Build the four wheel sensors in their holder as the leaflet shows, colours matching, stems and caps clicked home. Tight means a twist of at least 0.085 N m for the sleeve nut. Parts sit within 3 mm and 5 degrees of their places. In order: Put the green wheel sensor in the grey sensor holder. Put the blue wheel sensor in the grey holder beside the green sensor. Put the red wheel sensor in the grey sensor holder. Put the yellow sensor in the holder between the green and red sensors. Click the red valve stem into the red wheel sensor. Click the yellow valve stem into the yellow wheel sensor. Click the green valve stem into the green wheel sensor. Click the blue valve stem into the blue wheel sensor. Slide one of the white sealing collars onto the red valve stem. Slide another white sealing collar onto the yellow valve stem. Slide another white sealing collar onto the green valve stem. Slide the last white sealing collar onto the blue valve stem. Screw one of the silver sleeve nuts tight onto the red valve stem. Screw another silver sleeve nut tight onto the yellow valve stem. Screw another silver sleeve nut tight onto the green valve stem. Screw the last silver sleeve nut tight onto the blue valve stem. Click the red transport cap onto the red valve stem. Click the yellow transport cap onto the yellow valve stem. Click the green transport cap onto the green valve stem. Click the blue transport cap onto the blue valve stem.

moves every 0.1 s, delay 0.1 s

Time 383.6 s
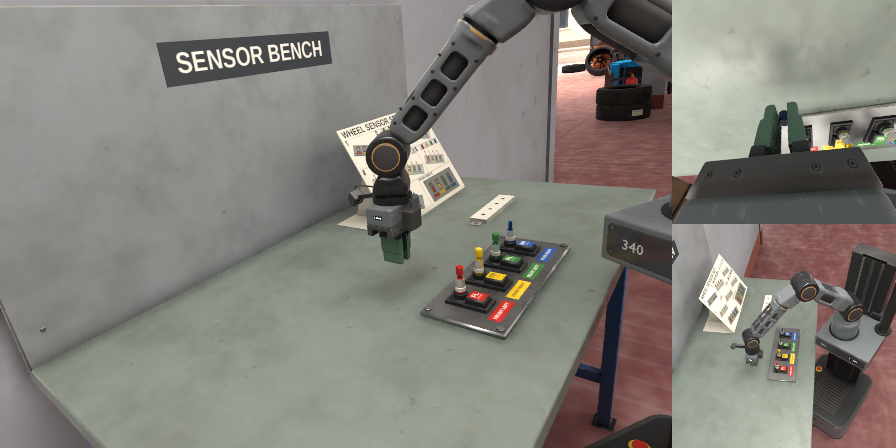C520 R519589439498600500565501576012e580481423

R546485525
R547490525
R548494526
R548496527501501499500
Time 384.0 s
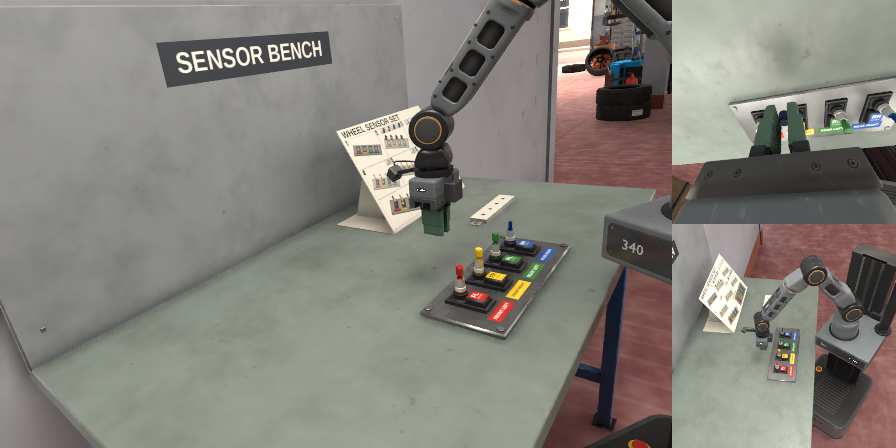C520 R540583449498600500565501576012e594470427

R548498526
R548499526
R548499526
R544501525
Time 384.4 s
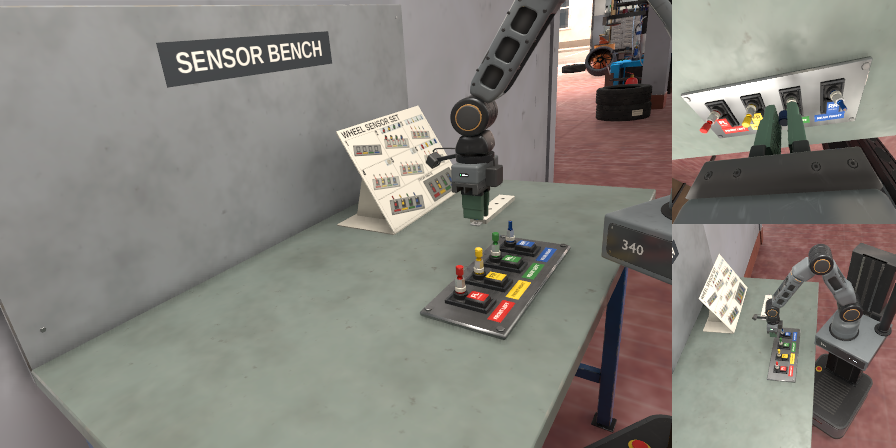C520 R562581460499600501565500576012e605464431

R539504521
R526510514
R514515508
R505512504
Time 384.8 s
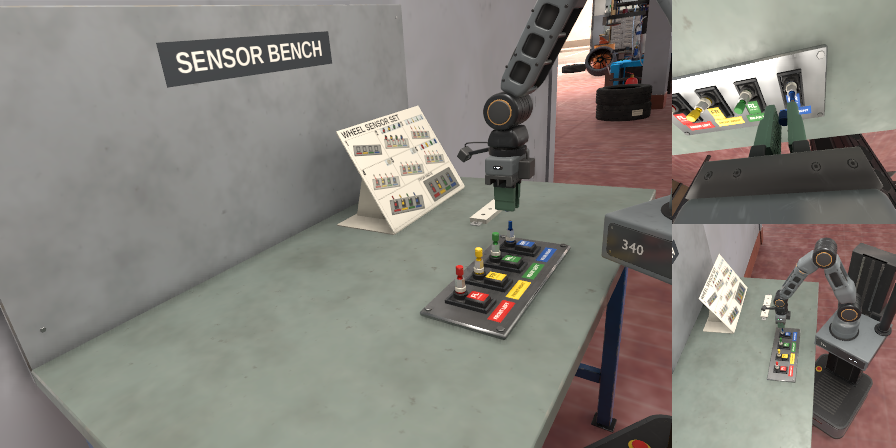C520 R579583468499600501565500576012e612463435

R501507502
hold
hold
hold
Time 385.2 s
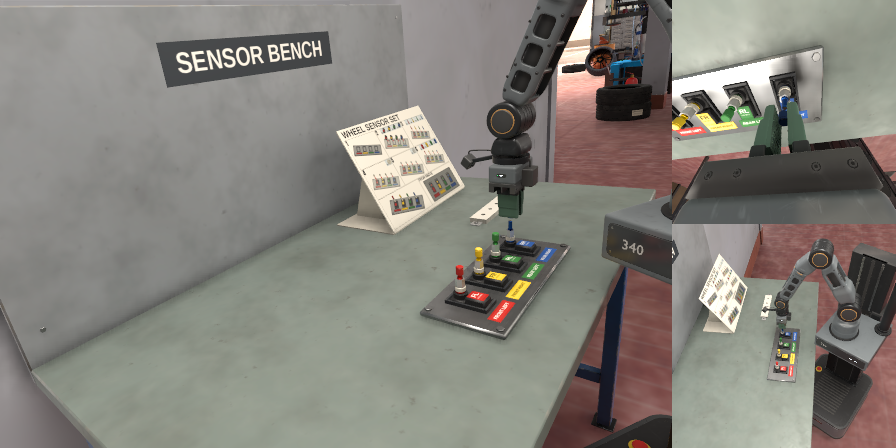C520 R580587469499600501565500576012e611465437

hold
R500500500
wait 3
R500501501499499500500
R500502501
R500503501
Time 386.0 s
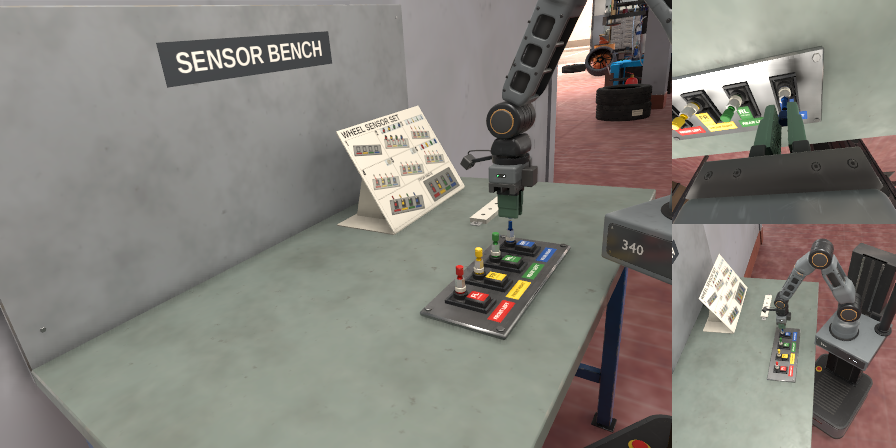C520 R580587470499600500565500576012e610465438

R500504500
R500505500
R500505500
R500505500
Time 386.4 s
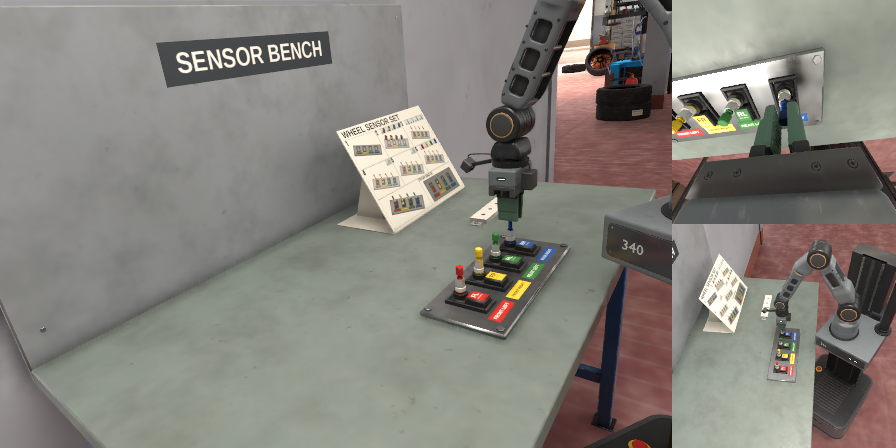C520 R580589470499600500565500576012e610466439

R500505500
R500505500
R500505500
R500505500
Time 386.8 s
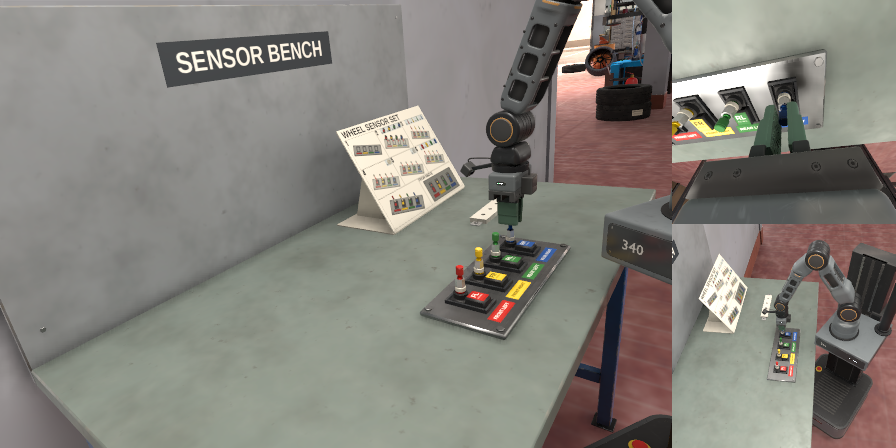C520 R580592470499600500565500576012e608467440

R500505500
R500500500
hold
hold
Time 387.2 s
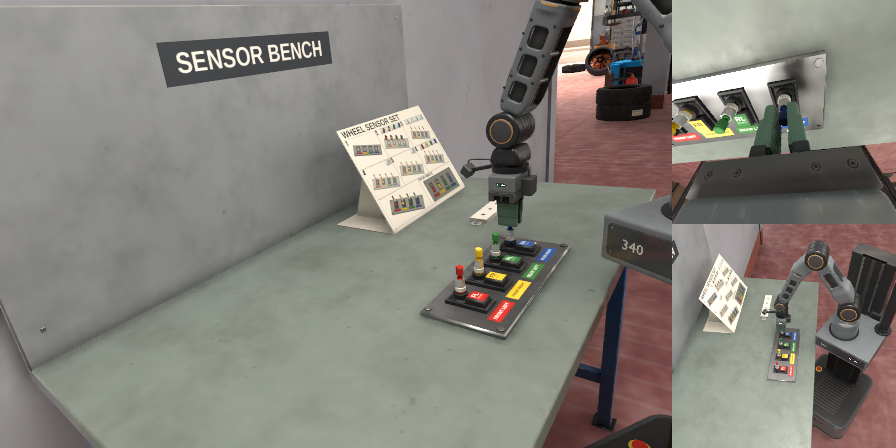C520 R580592470499600500565500576012e608467441

hold
hold
hold
R500500500500500500510
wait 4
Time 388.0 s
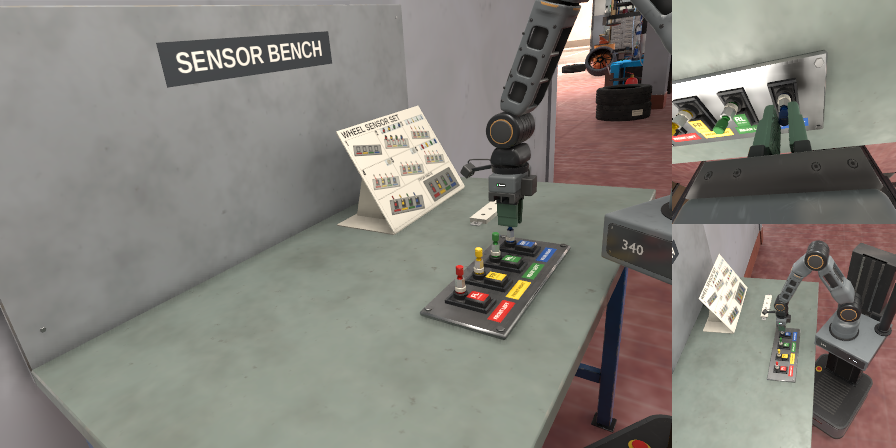C520 R580592470499600500565500576018e608467441

hold
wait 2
R500497499
R500492500500500500538
R499481501
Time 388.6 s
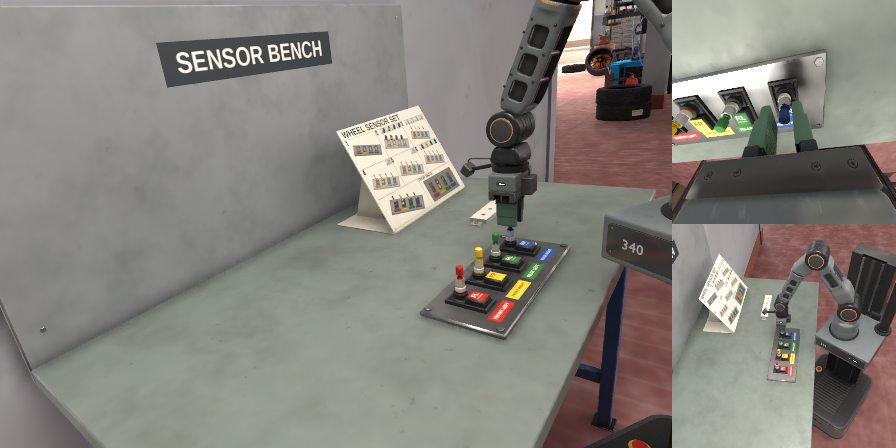C520 R580591470499600500565500576022e608467440

R498469502
R495460505
R491457508
R489461511
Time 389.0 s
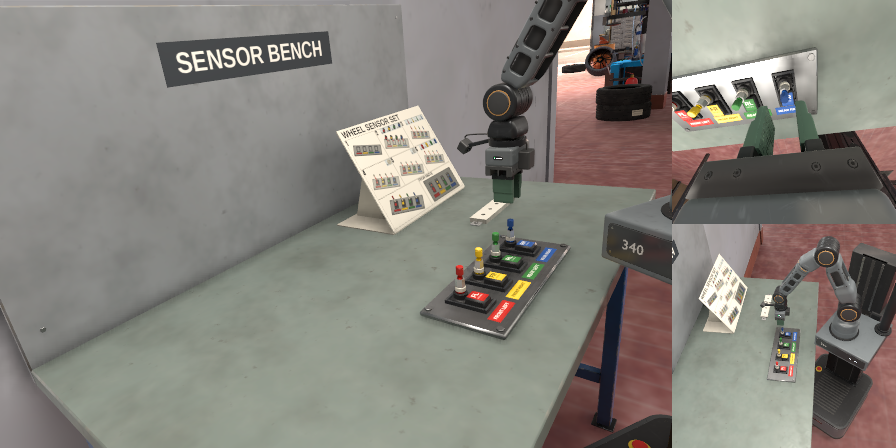C520 R579576471499600500565500576033e615461433

R489468511
R492480508
R496490504
hold
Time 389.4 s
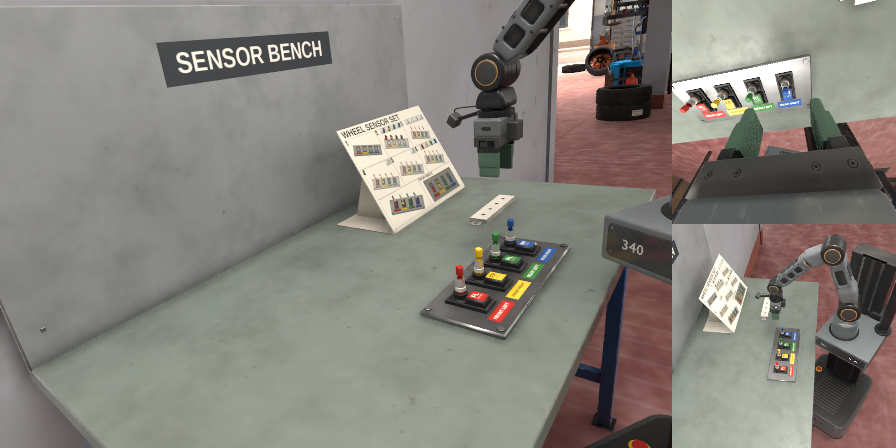C520 R575564475499600500565500576060e619459429

hold
hold
hold
hold
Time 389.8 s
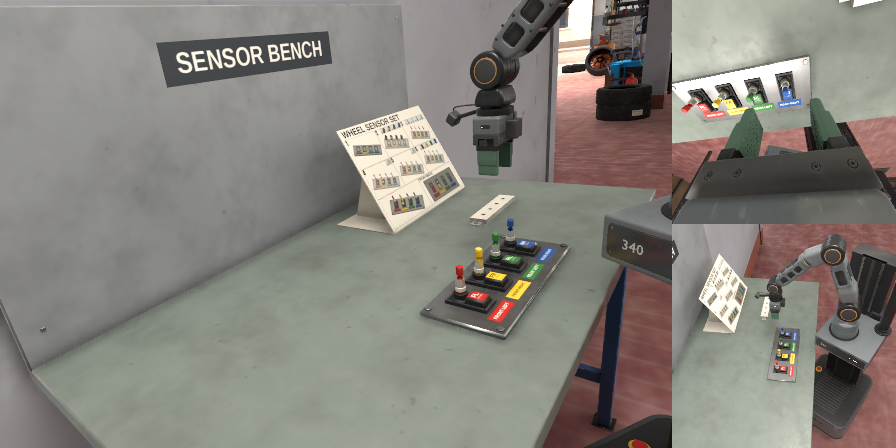C520 R575564476499600500565500576060e619459429

hold
hold
hold
hold
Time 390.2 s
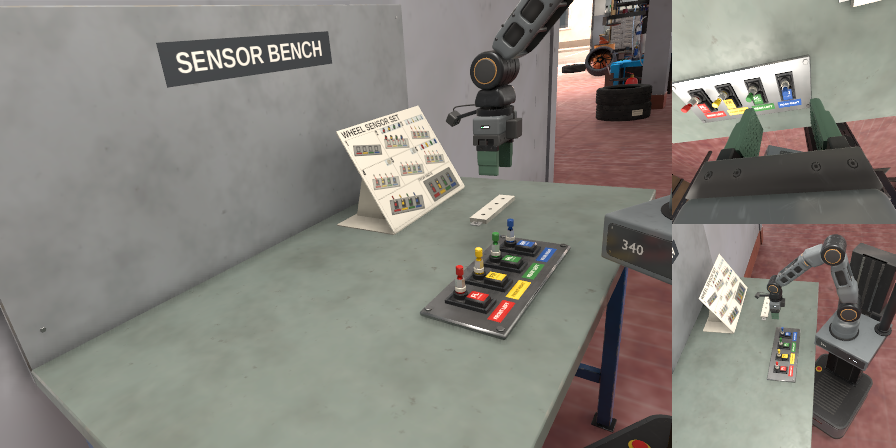C520 R575564475499600500565500576060e619459429

done
